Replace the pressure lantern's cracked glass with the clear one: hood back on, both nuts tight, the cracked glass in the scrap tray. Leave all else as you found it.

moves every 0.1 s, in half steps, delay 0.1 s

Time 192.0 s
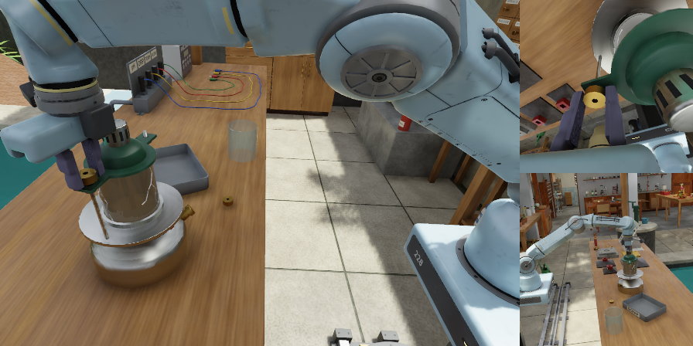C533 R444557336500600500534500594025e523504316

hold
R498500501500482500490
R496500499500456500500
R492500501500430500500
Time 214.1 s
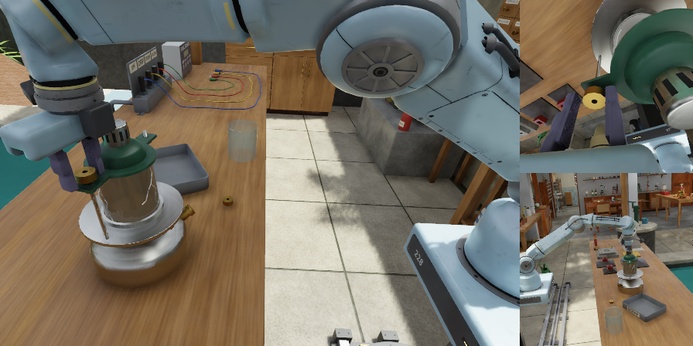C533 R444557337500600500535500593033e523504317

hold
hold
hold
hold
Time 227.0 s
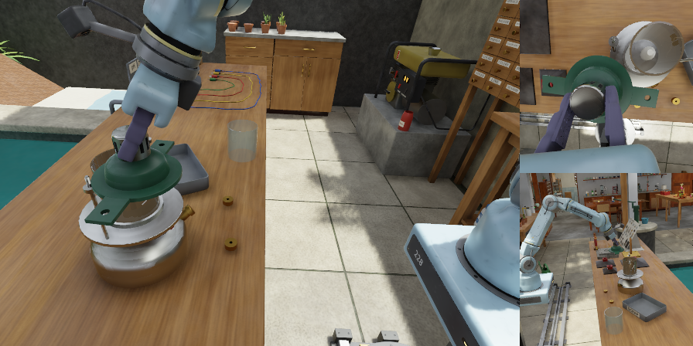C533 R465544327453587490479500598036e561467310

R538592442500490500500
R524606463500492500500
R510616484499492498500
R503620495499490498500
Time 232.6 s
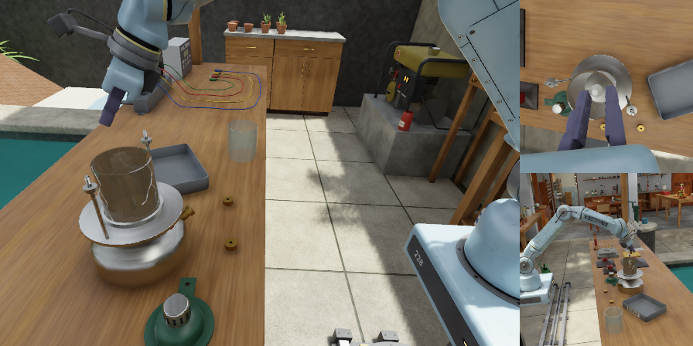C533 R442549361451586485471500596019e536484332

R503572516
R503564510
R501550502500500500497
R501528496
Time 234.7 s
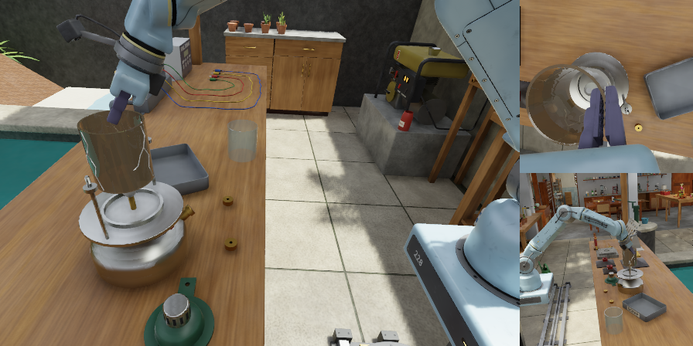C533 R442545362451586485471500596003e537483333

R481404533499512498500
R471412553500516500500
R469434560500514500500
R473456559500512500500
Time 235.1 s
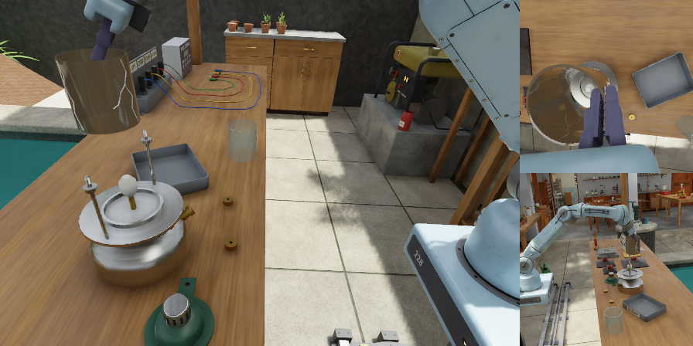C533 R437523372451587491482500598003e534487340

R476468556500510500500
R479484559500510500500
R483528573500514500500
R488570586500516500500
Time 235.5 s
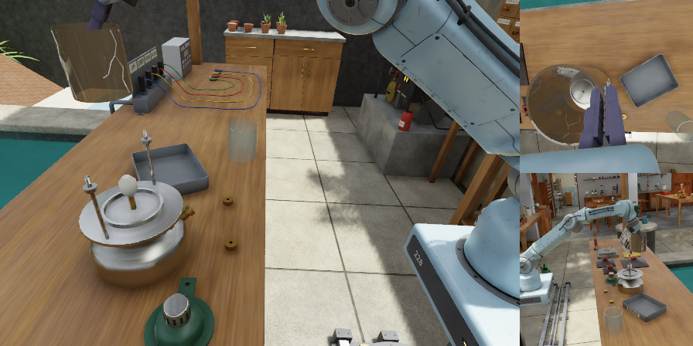C533 R433522386451587495491500600003e528498353

R496594587500518500500
R506600584500518500500
R517598579501518502500
R523602579501518502500
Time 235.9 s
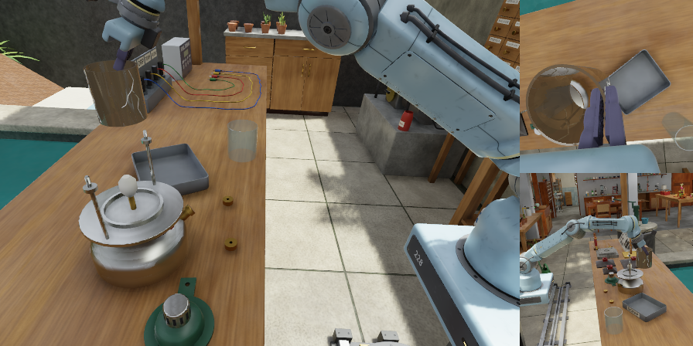C533 R433543405451587502505500600003e526503358

R531602578500518500500
R535598575500518500500
R543598575501518502500
R545590568499516503500
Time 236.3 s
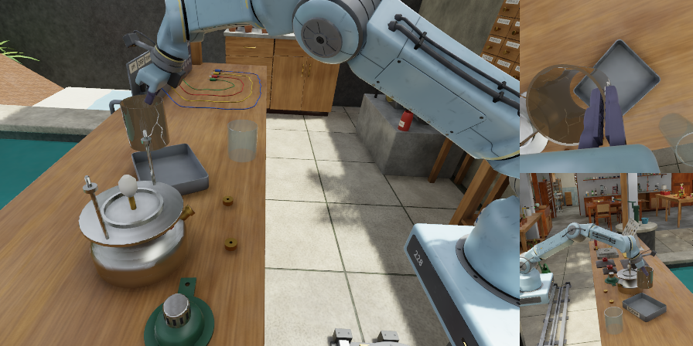C533 R441566421451587510518500598003e525507362

R537572549499514503500
R525552532501510502500
R512526511
hold
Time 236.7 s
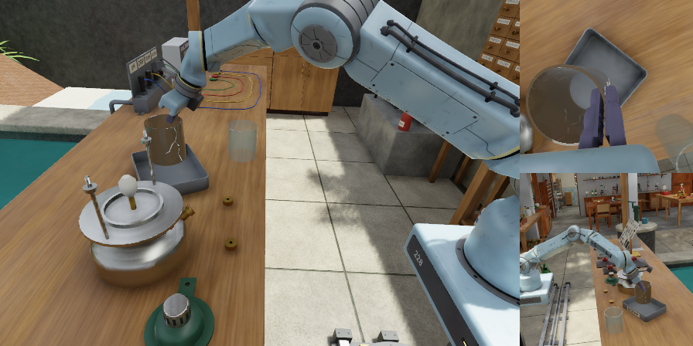C533 R446578429451586513525500597003e525509366

hold
R500498500
R500502500
R500520500
R500538500
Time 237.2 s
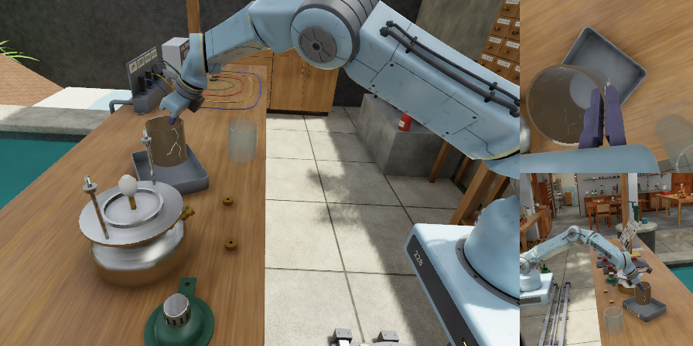C533 R446578429451586513525500597003e525510366

R500550500
R500550500498500501500
R500538500
R500524500
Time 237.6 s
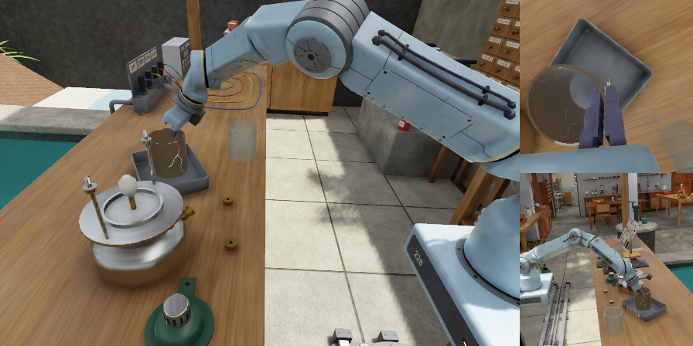C533 R446589429451586513526500597003e523515368

R501508497
hold
hold
hold
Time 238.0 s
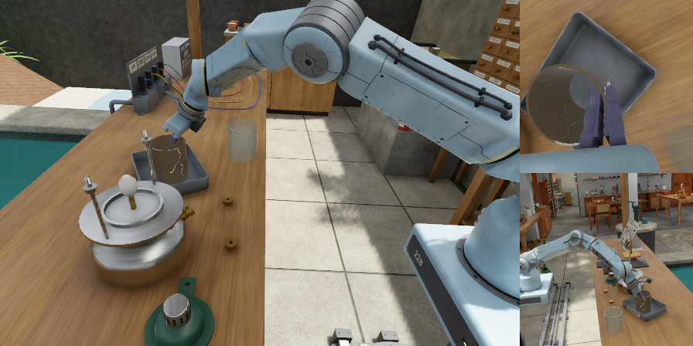C533 R446591429451586513525500597003e523515368

R500500500500500500513
hold
hold
hold
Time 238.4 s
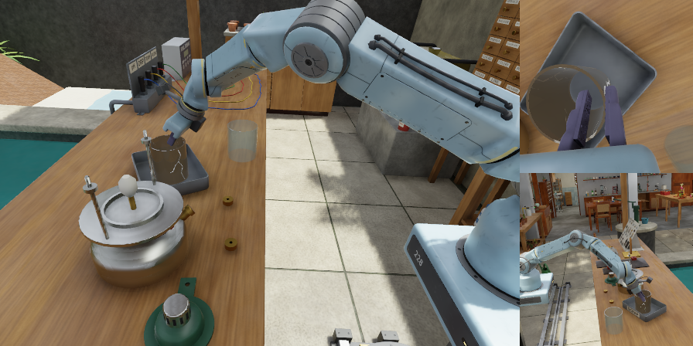C533 R446591429451586513525500597019e523515368

R501496502
R502476506
R508456512500502500500
R528440522500508500500
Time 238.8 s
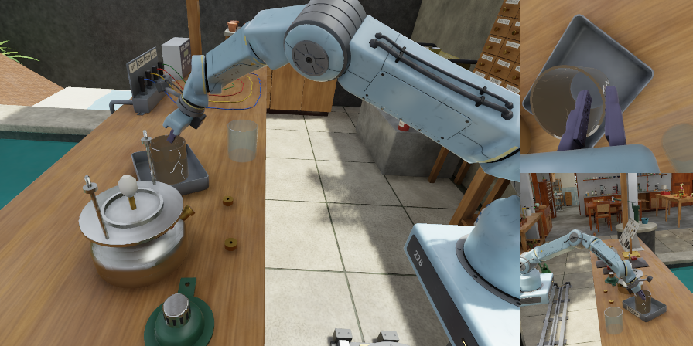C533 R447586430451586513526500597019e524513368

R551438536499514498500
R580452554499516498500
R601472566499518498500e534452514
R609482572500520500500
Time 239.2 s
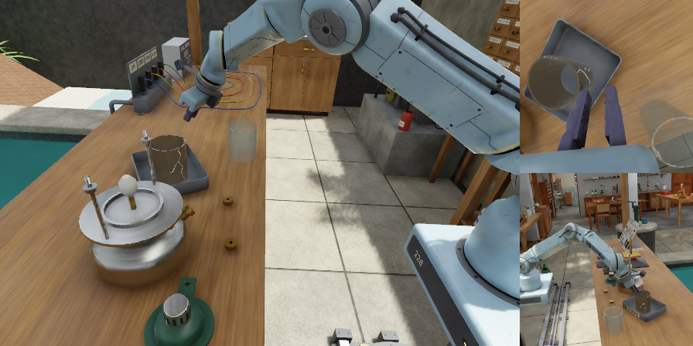C533 R463576441454587518537500593019e530502369

R609484570500520500500
R607488571500520500500
R599494565499518498500
R577504549499514498500
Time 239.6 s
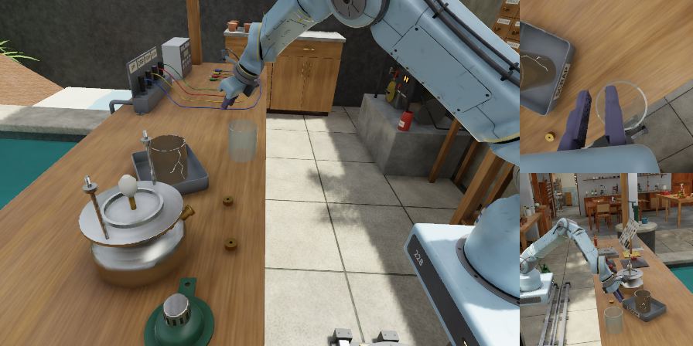C533 R486573456457587525550500587019e539495376

R550514532500510500500
R521510514
hold
hold
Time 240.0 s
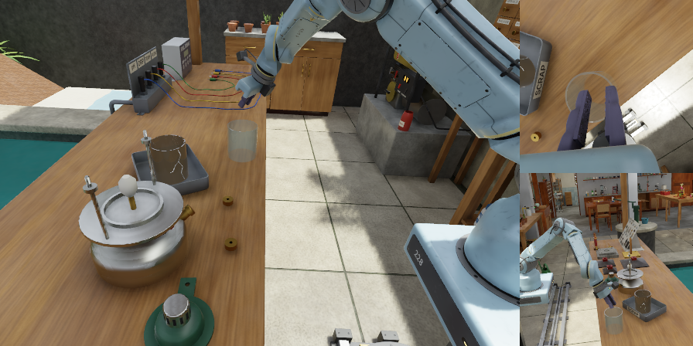C533 R493575460458587527554500584019e541494378

R500500500
R503506501
R510522505
R518542509
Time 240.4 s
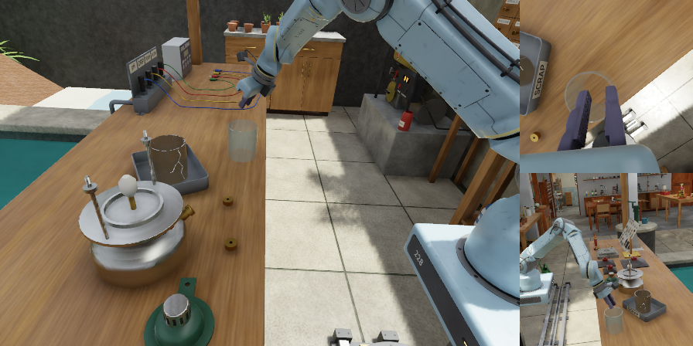C533 R494577460458587527554500584019e541495379

R518558509
R514564506
R507556502
R503542501500500500497
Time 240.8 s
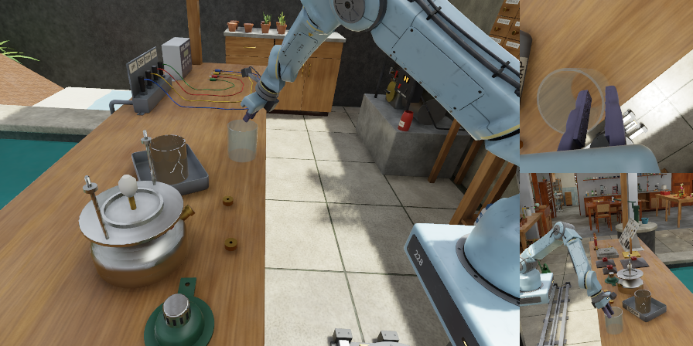C533 R496589462458587527554500584019e541500385

R496524495
R494508489
hold
hold
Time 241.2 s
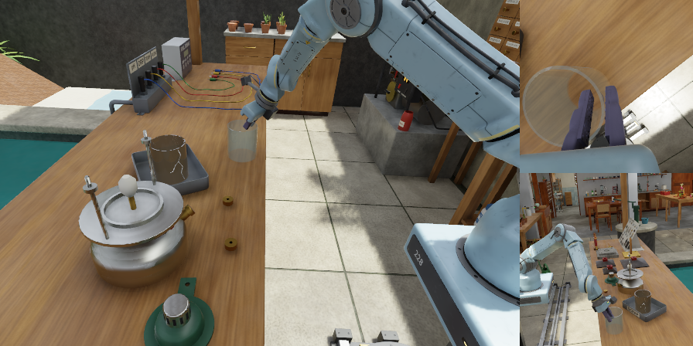C533 R496593460458587527554500584016e540501385

R498500501500500500484
hold
hold
hold
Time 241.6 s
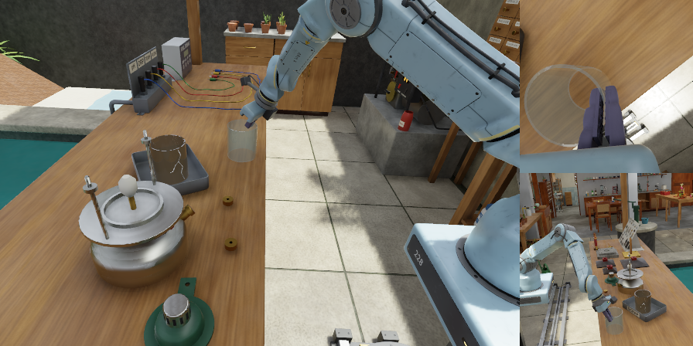C533 R496593460458587527554500584004e540501385

hold
hold
hold
hold
R497472499500498500500
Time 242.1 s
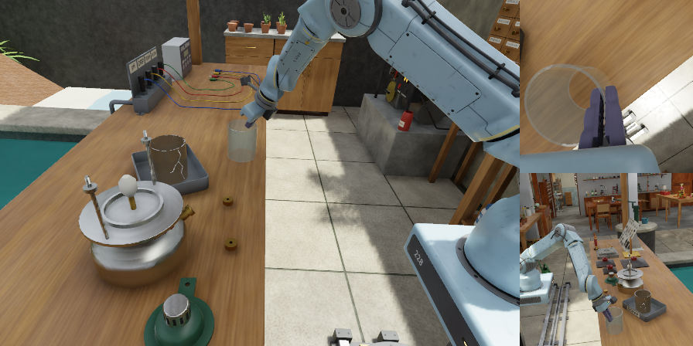C533 R496593460458587527554500584003e540501385

R494444494499494498500
R482420470499486498500
R471410448499480496500
R462406432499478496500
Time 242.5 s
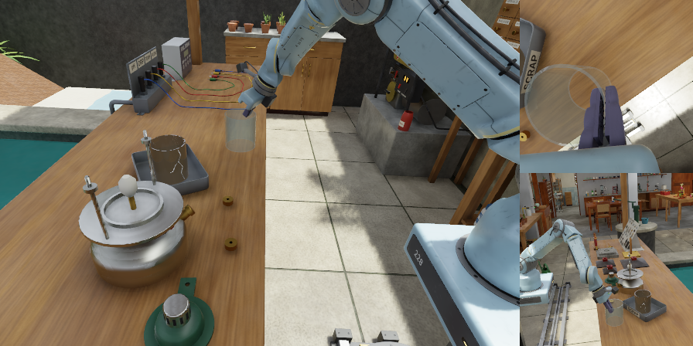C533 R493580456457587523547500588003e541496380

R455406424497478497500
R454406420497476499500
R453406418499476498500
R453406418499476498500
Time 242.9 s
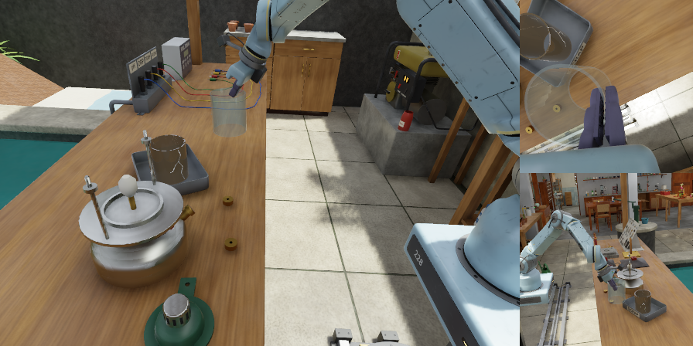C533 R482558438456589514529499596003e544483365

R452410415497476499500
R450414411498476501500
R450424409498476501500
R446436402498476501500
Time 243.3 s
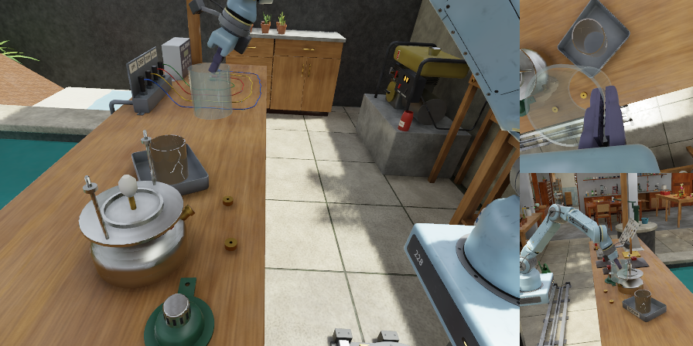C533 R472539419455589505511500599003e547477355

R443446394498476501500
R441458389499476503500
R440470385499476503500
R439484381499476503500
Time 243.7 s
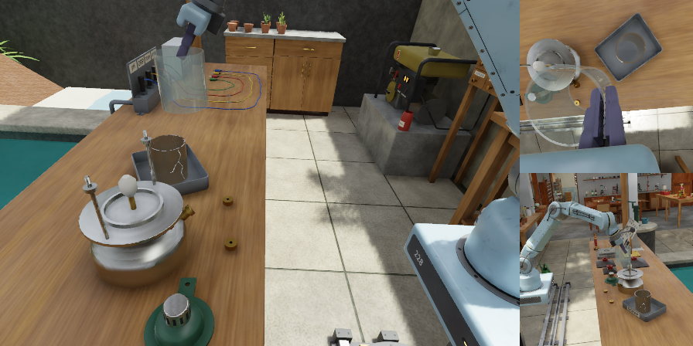C533 R459530395454589496493501600003e546475346

R439494381499476503500
R439498381499476504500
R444500390499478504500
R456506413499482504500
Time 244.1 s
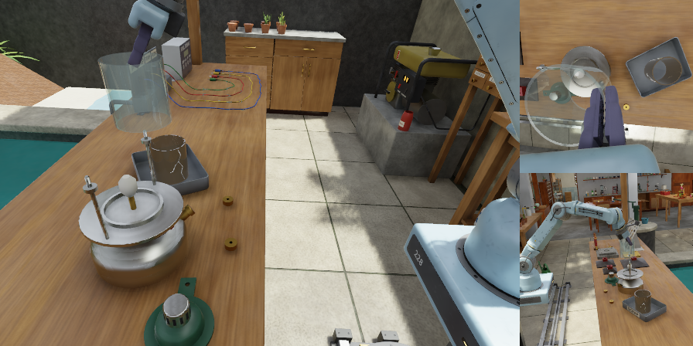C533 R446529370453587488476500597003e542478338

R470512440499486503500
R486510471
hold
R501498502
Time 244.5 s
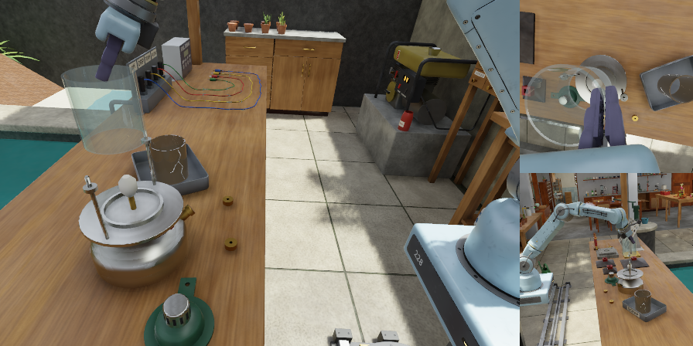C533 R442531361453587485470500595003e540480336

hold
R500502500
R502524499
R502550499
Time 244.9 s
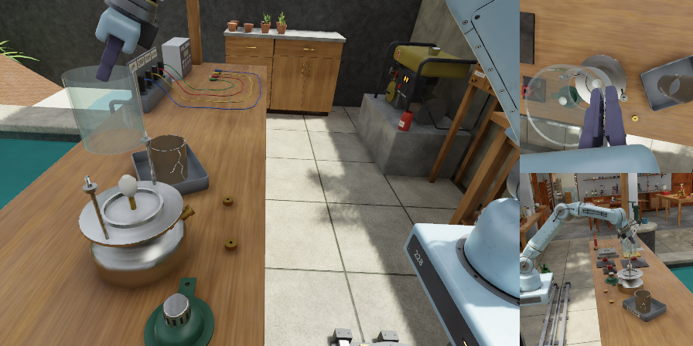C533 R442533362453587485470500595003e540480336

R502570499
R502582499
R500586500
R500582500
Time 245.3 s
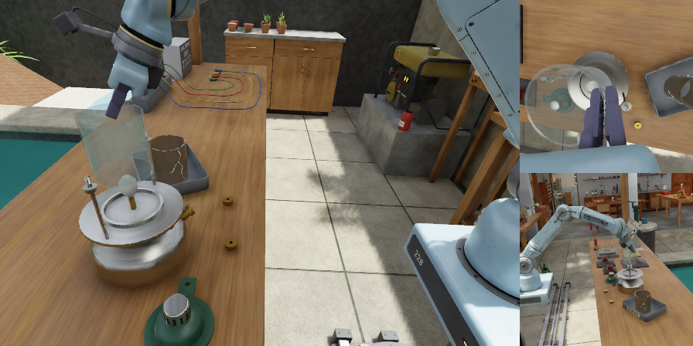C533 R442550361453587485470500595003e537483336

R500564500
R503542501
R503526501
R500518500
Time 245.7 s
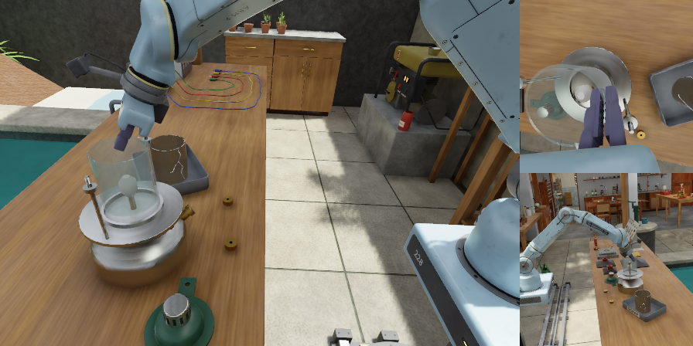C533 R442561361453587485470500595003e534486337

R500518500
R500518500
R502512499
hold
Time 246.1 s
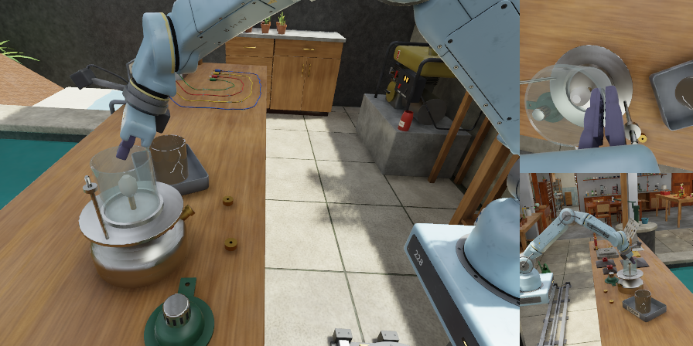C533 R442565361453587485470500595003e533487337

hold
R500498500
R500500500500500500513
hold
hold
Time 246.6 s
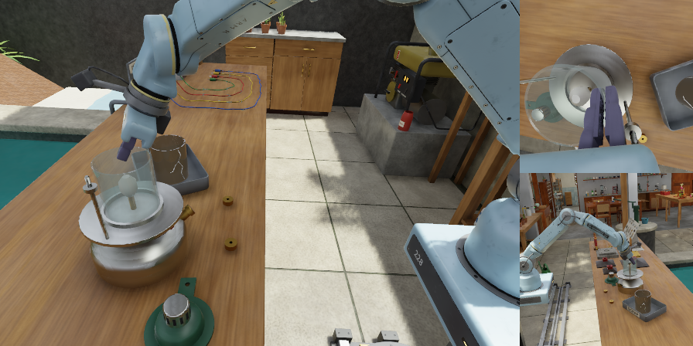C533 R443565361453587485470500595007e533487337

hold
R498496501
R499476503
R503454501500500500509
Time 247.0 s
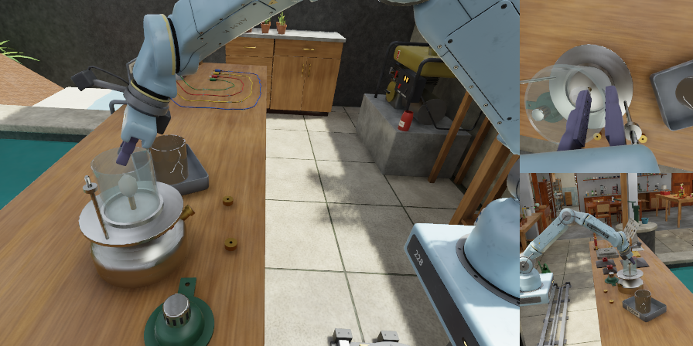C533 R442564361453587485470500595019e534486337

R517446476
R535452445500498500518
R554472413
R564498400502498499511
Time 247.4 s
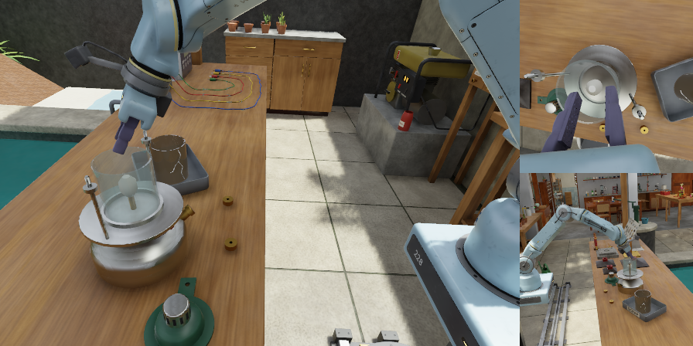C533 R448553354453587484469500595038e543477330

R566524397501498497500
R563544400499498498508
R556568413
R548590426500498500500
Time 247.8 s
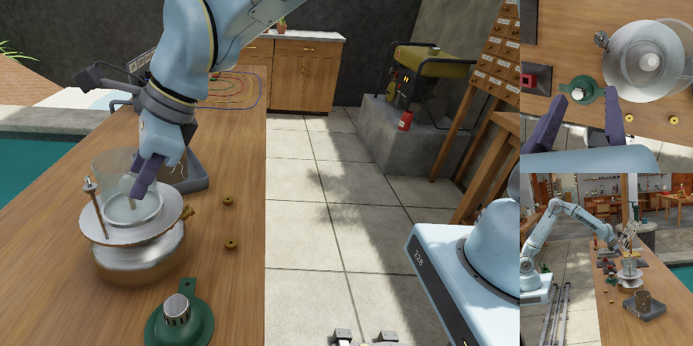C533 R462560332453587484468500595052e551471321

R537606444499496498500
R526608458
R517594474
R510566486e465526549
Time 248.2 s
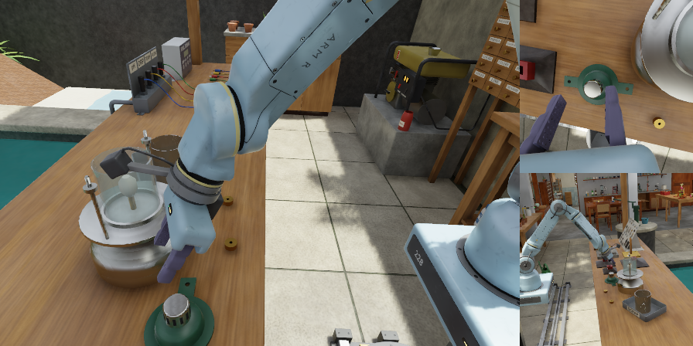C533 R469582320454587483466500594052e544477325

R506534494500500500500e482514535
Re494506513
R501500497
hold
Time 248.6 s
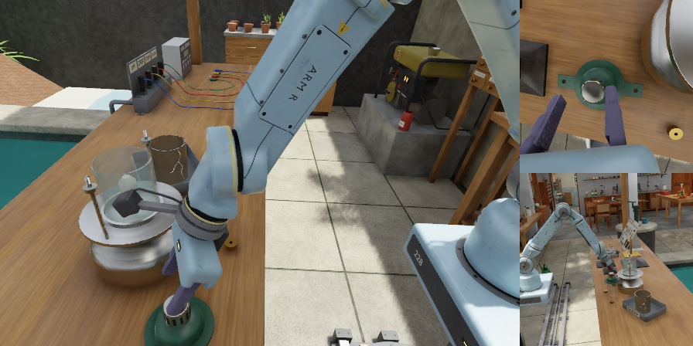C533 R470589319454587483466500594052e542479329

hold
hold
hold
R498516501
R498532501
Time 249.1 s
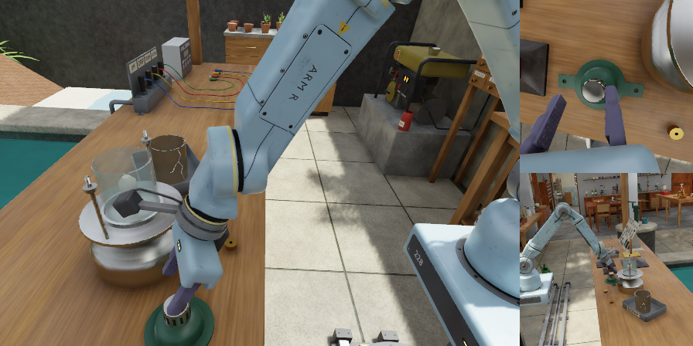C533 R470589319454587483466500594052e541479331

R499542503499500498500
R500542500
R499542498
R499536498
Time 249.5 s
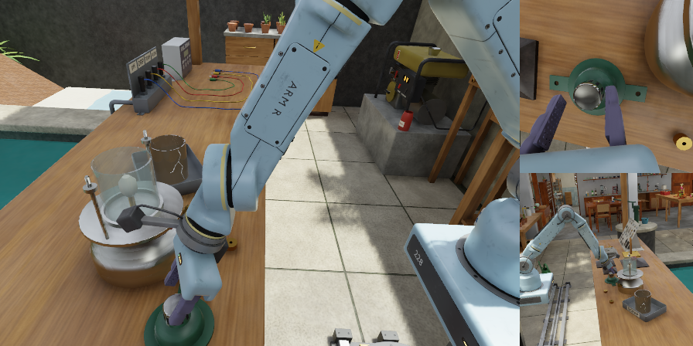C533 R470598319455588483466501594052e535485328

R500526500501498502494
R503514495
R505506488
R504500492
